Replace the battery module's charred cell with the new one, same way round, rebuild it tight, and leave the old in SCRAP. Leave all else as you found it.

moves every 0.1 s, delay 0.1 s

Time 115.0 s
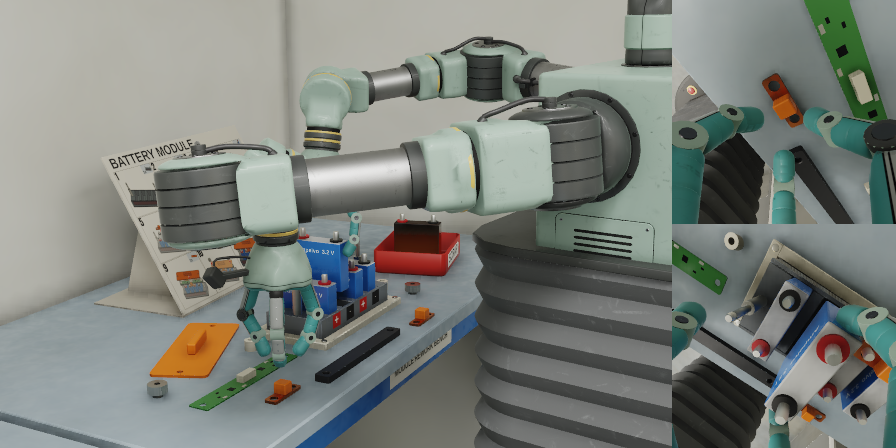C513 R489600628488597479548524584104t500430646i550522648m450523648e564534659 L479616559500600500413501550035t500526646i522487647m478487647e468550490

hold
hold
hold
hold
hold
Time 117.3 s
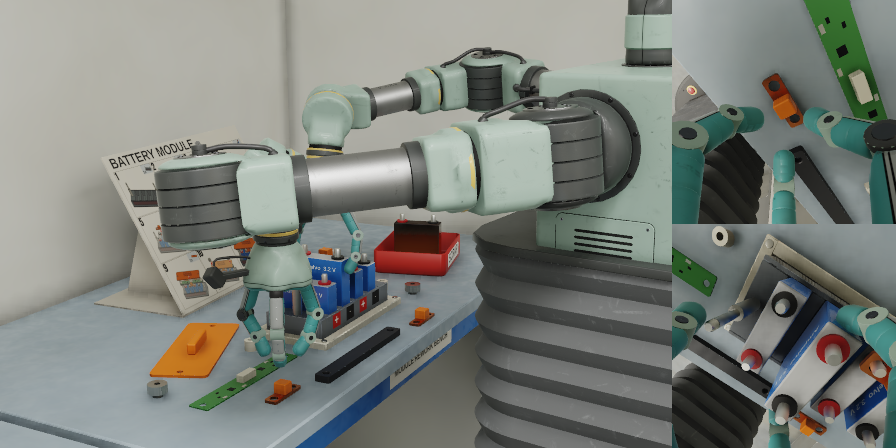C513 R489606627488597479548524584104t500430646i550522648m450523648e564538659 L479616559501600500413501550035t500526646i522487647m478487647e468550490

R502504500
R502504500
R502504500
R503504501
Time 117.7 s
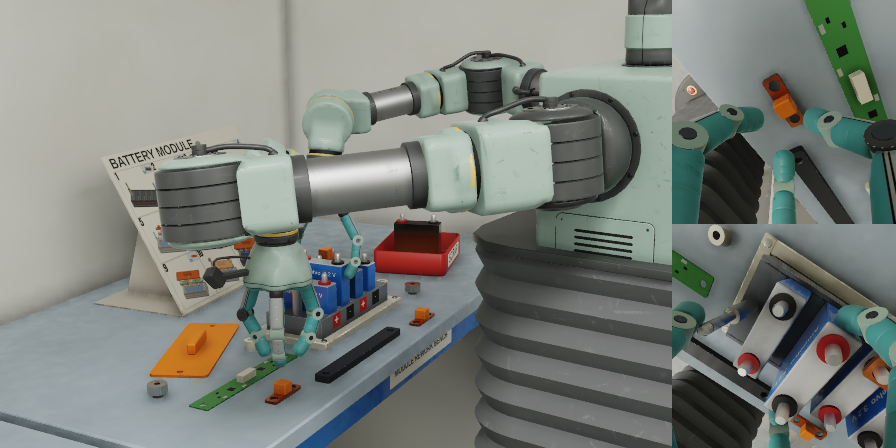C513 R489608627488597479548525584105t500429646i550522648m450523648e564540659 L479616559501600500413501550035t500526646i522487647m478487647e468550490

R503504501
R503505501
R502505500t500503501
R502505501t500504501
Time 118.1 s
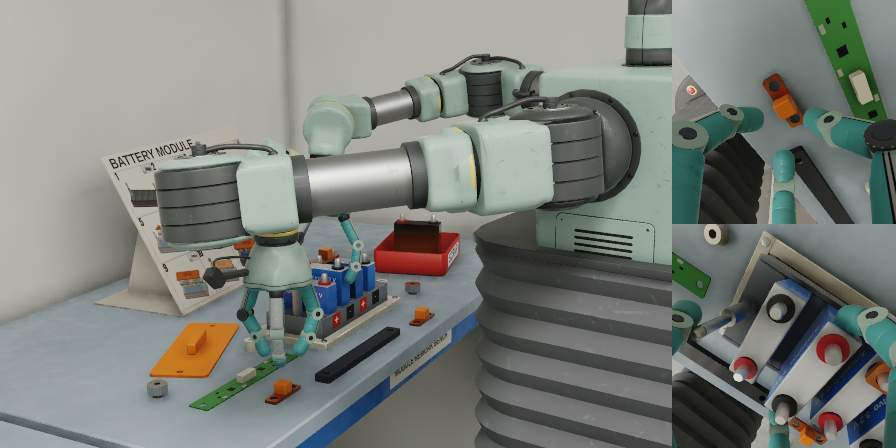C513 R489610627488597478548525584106t500427645i550522648m450523648e564541659 L479616559501600500413501550035t500526646i522487647m478487647e468550490

R502496501
hold
hold
hold
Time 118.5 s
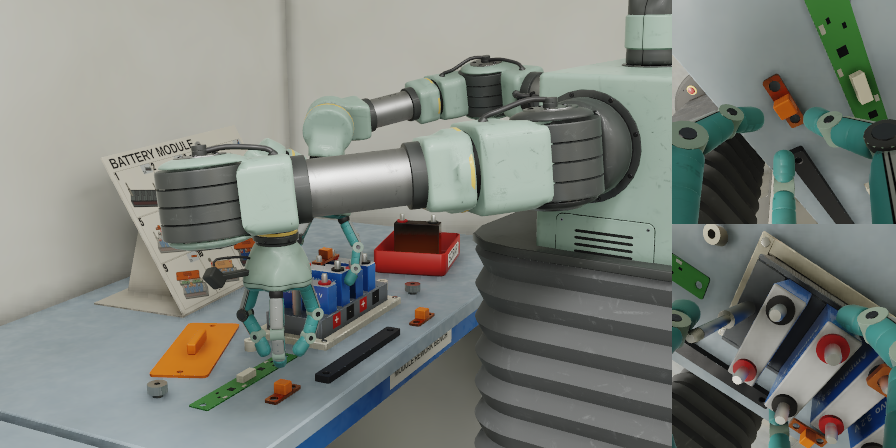C513 R489610627488597478548525584106t500427646i550522648m450523648e564541659 L479616559501600500413501550035t500526646i522487647m478487647e468550490

hold
hold
R502493501
R502490501
R502490501
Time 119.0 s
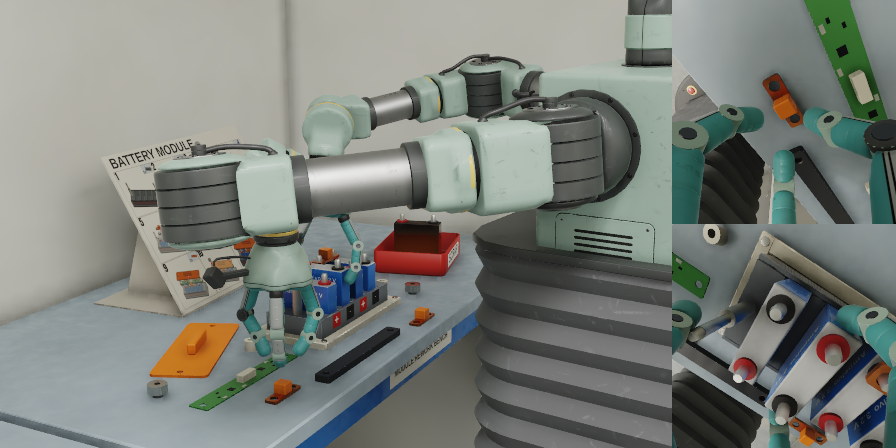C513 R489609627488597479548524584105t500428646i550522648m450523648e564540659 L479616559501600500413501550035t500526646i522487647m478487647e468550490

hold
hold
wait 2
R503497500500499500500
R503498500
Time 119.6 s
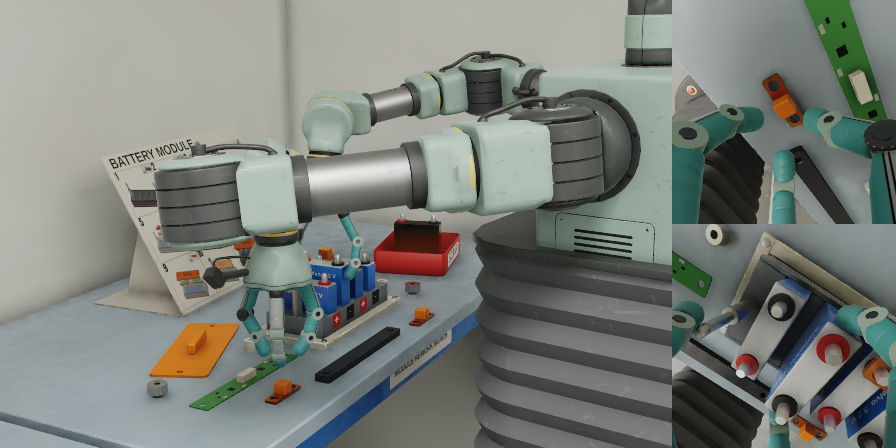C513 R489608627488597479548524584105t500429646i550522648m450523648e564539659 L479616559501600500413501550035t500526646i522487647m478487647e468550490

R503501500
R502503500
R503504500
R503505500
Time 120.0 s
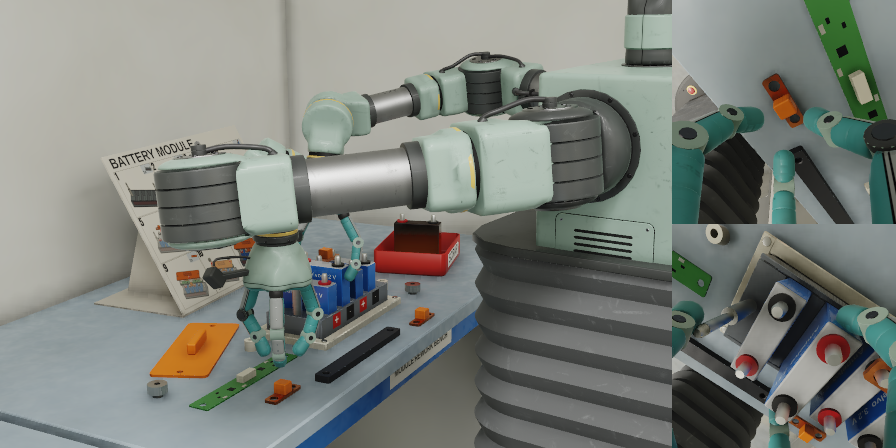C513 R489609627488597479547524585105t500428646i550522648m450523648e564540659 L479616559501600500413501550035t500526646i522487647m478487647e468550490

R503505500
R502506501501500500500
R502496501
hold
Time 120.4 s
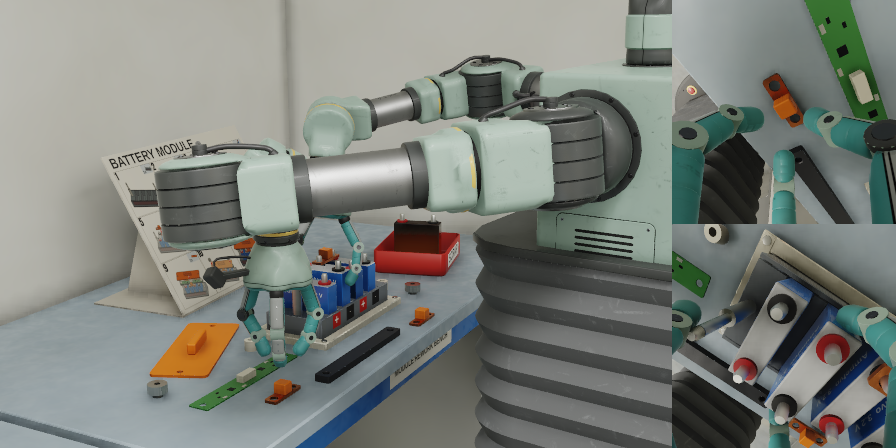C513 R489610627488597478547525585107t500426645i550522648m450523648e564541659 L479616559501600500413501550035t500526646i522487647m478487647e468550490

Rt500506502
Rt500504501
R502497501
hold
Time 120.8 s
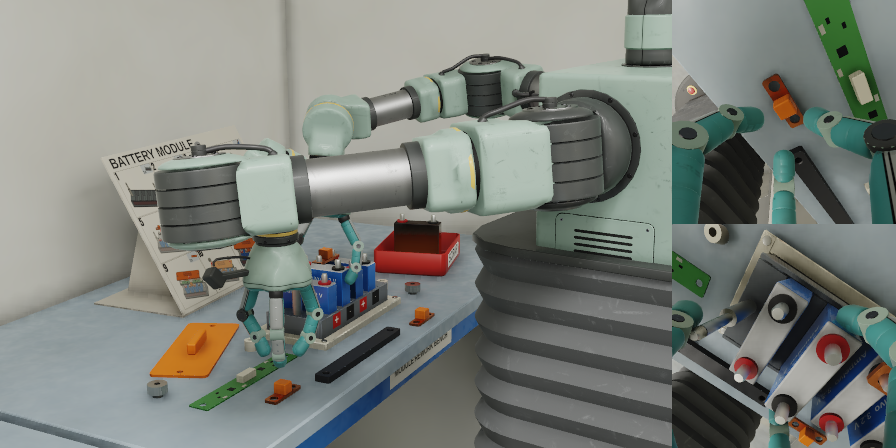C513 R489609627488597479547524585106t500428646i550522648m450523648e564540659 L479616559501600500413501550035t500526646i522487647m478487647e468550490

R502496501
R502492501
R502490501
R502491501
hold
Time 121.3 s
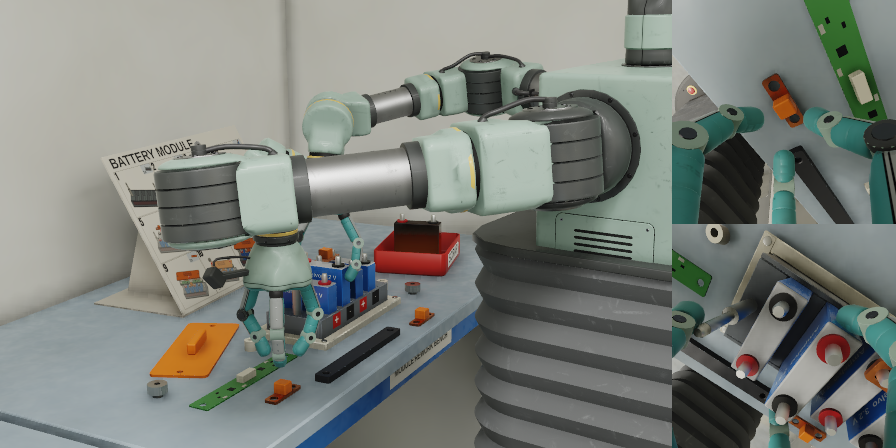C513 R489608627488597479547524585105t500429646i550522648m450523648e564539659 L479616559501600500413501550035t500526646i522487647m478487647e468550490

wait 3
R502498501
R502499501
R502501501
R502503501
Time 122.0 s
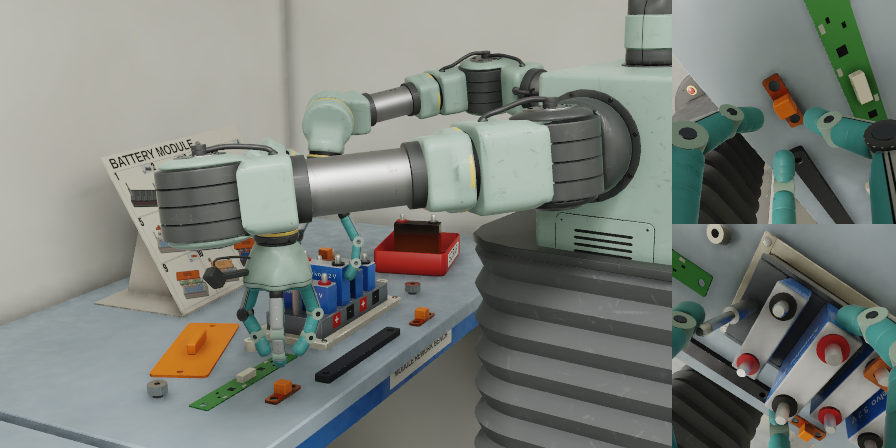C513 R489608627488597479547524585105t500429646i550522648m450523648e564539659 L479616559501600500413501550035t500526646i522487647m478487647e468550490

R502505501
R502506501
R502506501
R502497500
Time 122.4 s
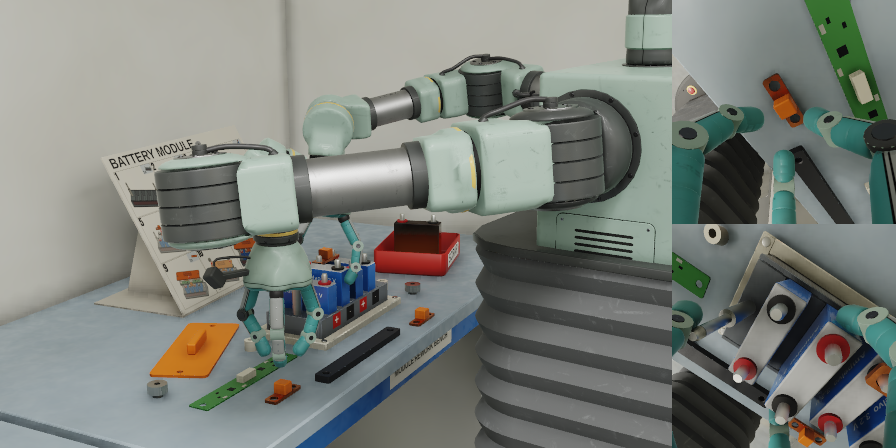C513 R489610627488597478547525585106t500427645i550522648m450523648e564541659 L479616559501600500413501550035t500526646i522487647m478487647e468550490

Rt500505501
hold
hold
Rt500503501
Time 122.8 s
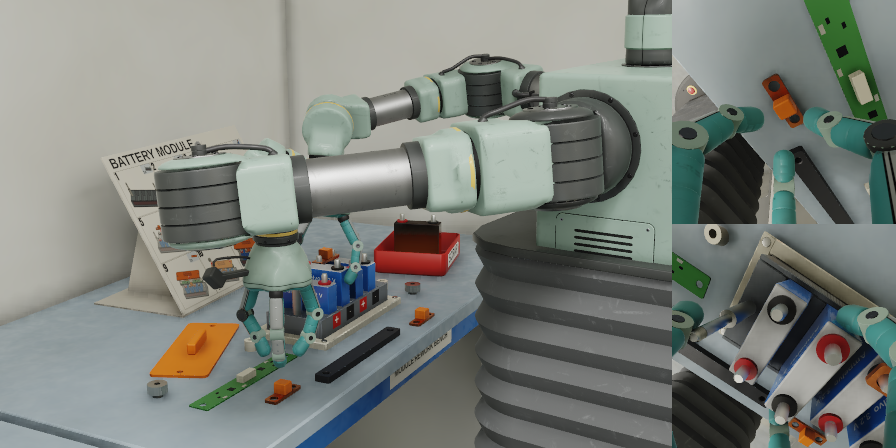C513 R489609627488597479547524585105t500428646i550522648m450523648e564540659 L479616559501600500413501550035t500526646i522487647m478487647e468550490

hold
Rt500496500
R503498501t500491499
Rt500489498
Rt500488497
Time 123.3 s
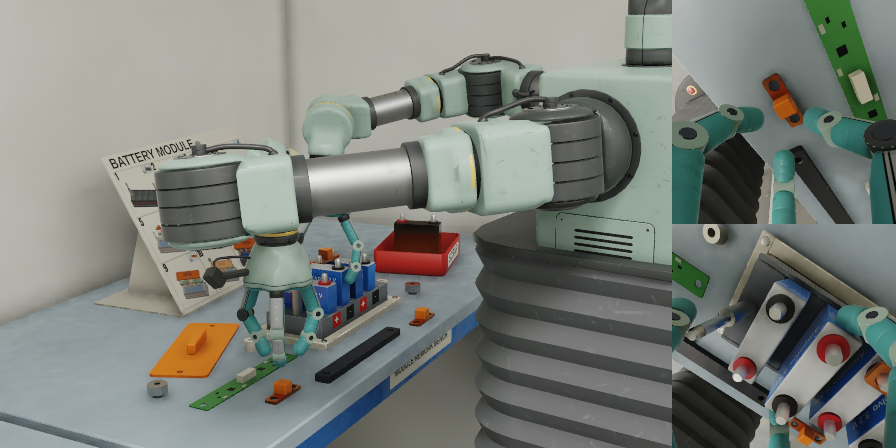C513 R489609628488597479547524585111t500420645i550522648m450523648e564540659 L479616559501600500413501550035t500526646i522487647m478487647e468550490

Rt500489497
Rt500491497
Rt500491496
Rt500492496
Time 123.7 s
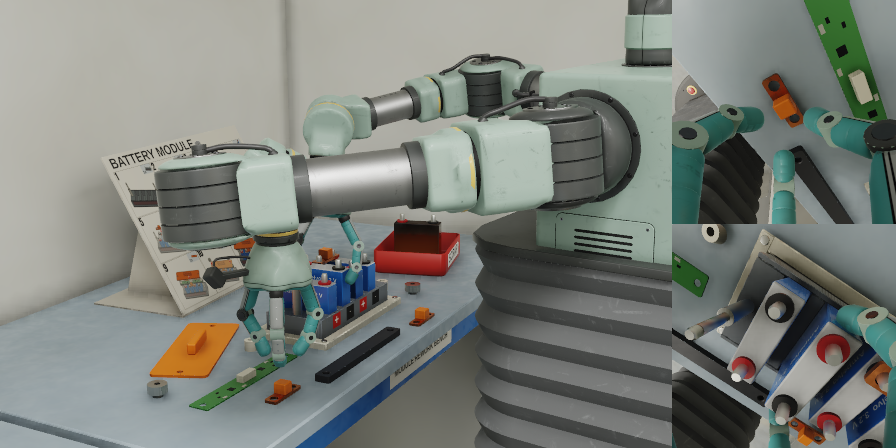C513 R489609627488597479547524585120t500407641i550522648m450523648e564540659 L479616559501600500413501550035t500526646i522487647m478487647e468550490

hold
hold
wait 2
R501498500501501499500
R501499500
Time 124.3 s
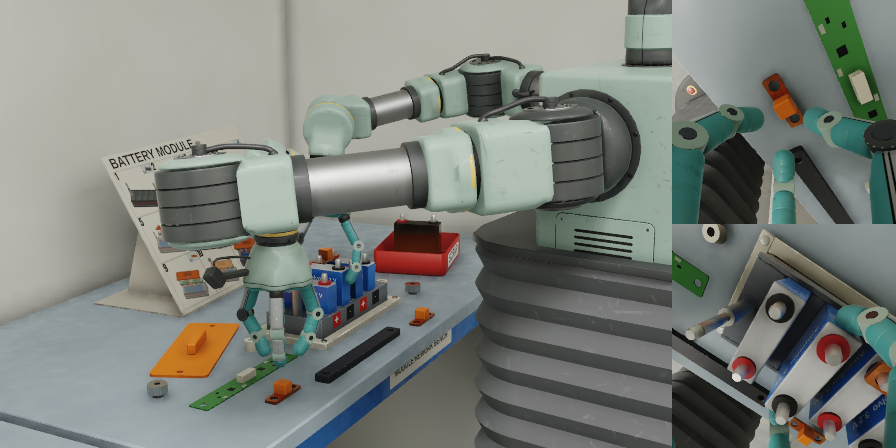C513 R489609627488597479547524585123t500401638i550522648m450523648e564540659 L479616559501600500413501550035t500526646i522487647m478487647e468550490

R501501500
R502502499
R502503499
R502503500
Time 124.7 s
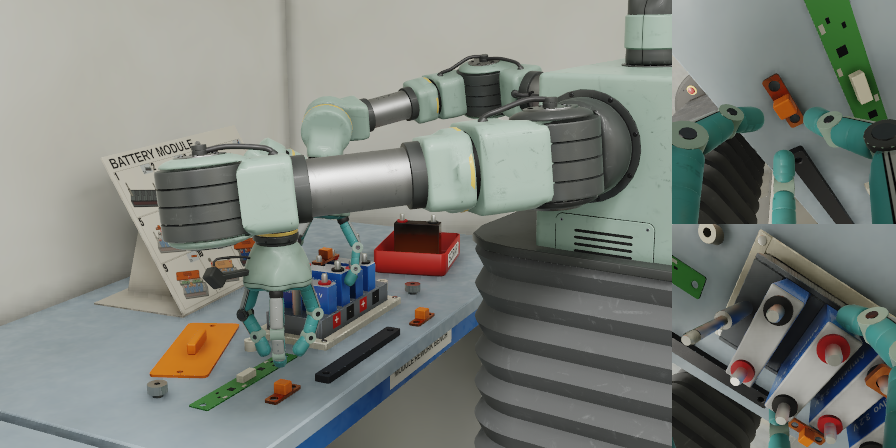C513 R489611627489597480548523584123t500401638i550522648m450523648e563541658 L479616559501600500413501550035t500526646i522487647m478487647e468550490

R502503500
R502502500
hold
hold
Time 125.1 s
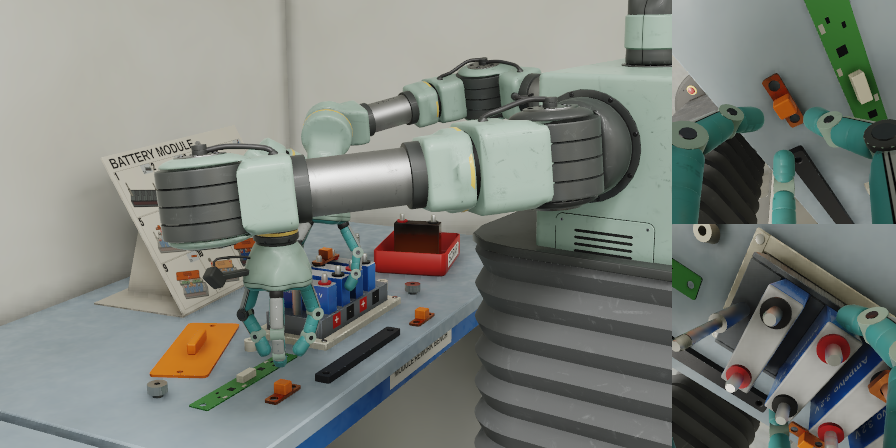C513 R489612627489597480548523584123t500401638i550522648m450523648e563542658 L479616559501600500413501550035t500526646i522487647m478487647e468550490

R502498500
hold
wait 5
Ri512507500m488507500
Ri515509499m484509498
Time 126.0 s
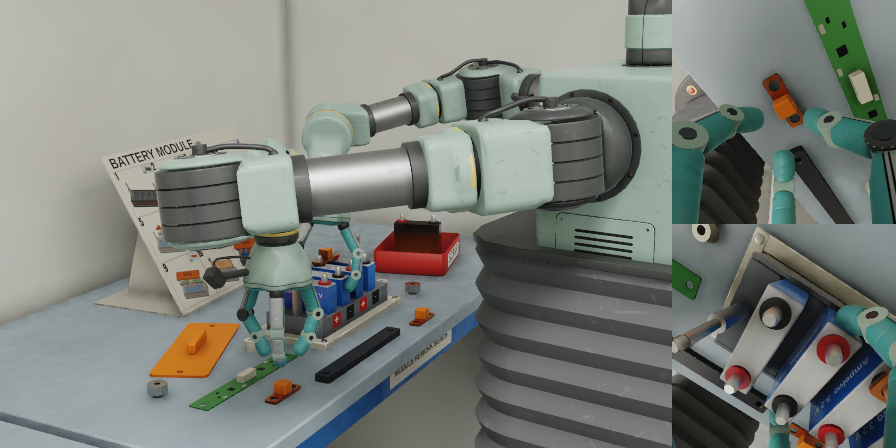C513 R489612627489597480548523585125t500401638i551523648m448524648e563542658 L479616559501600500413501550035t500526646i522487647m478487647e468550490

R502499500i519511497m480511496
R502501499t500502501i513509497m487509497
Rt500504502i503505499m498505500
Rt500504502i497503500m505502501
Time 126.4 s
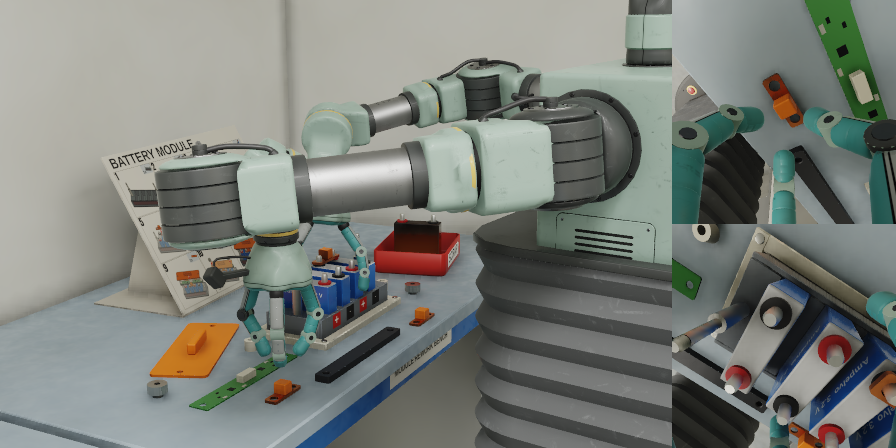C513 R489613627489597480548523585142t500403639i568535646m430536646e563542658 L479616559501600500413501550035t500526646i522487647m478487647e468550490

Ri495501501m506500501
Rt500502501
Ri498500500m502500500
hold
hold
